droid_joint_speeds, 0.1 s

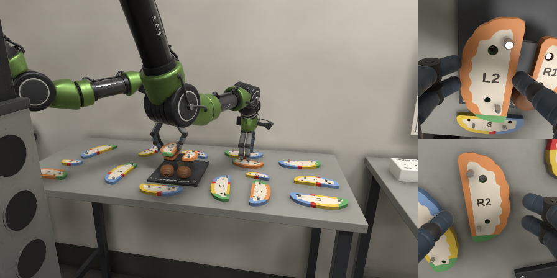R joints 25 14 77 12 -54 162, 576 -432 50, -1 0 -100, -98 18 1, 66, tips 0 -43 145, 12 41 147, -12 41 146. L joints -38 21 75 32 -72 124, 483 -166 94, 0 2 -100, -1 -100 -1, 48, tips 0 33 145, 12 -33 146, -12 -33 147. Torso joints 718. Base. Camera -471 -497 452, 93 19 -32, 20 -98 0

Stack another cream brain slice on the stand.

[0.00, 0.00, 0.00, 0.00, 0.00, 0.00, 0.47, 0.000, 0.000, 0.000, 0.000, 0.000, 0.000, 0.000, 0.000, 0.000, 0.00, 0.00, -0.06, 0.01, 0.05, -0.04, 0.73, 0.000, 0.000, 0.000, 0.000, 0.000, 0.000, 0.000, 0.000, 0.000, 0.000, 0.000, 0.000, 0.00]
